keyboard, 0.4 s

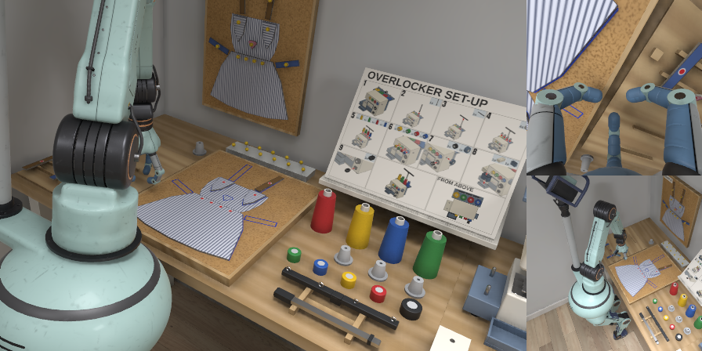R -257 640 1066, 1 100 -1, -82 1 57, 38, tips 0 -27 133, 24 13 132, -23 13 133. Base. Camera 668, 5 49 87, 100 -9 0

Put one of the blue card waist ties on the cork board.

> a85 f3 s19 q1 x1
